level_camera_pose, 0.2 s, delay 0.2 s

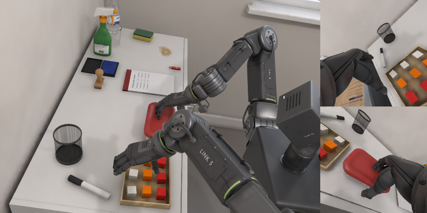R 128 695 765, -4 100 0, -98 -4 20, 67, tips 13 -4 103, 17 74 105, 3 77 105, -11 78 102, -22 76 91. L 29 627 491, 0 100 0, 100 0 -7, 81, tips 13 10 103, 18 -89 104, 3 -90 105, -11 -90 102, -24 -88 86. Camera 1531, 9 64 76, 99 -14 0
R532674441496600500402496520067t500500500i500500500m500500500r500500500l500500500 L507657373500600500600500493081t500500500i500500500m500500500r500500500l500500500

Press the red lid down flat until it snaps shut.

R532673441498600500402498520065t500505501i500507499l499503499
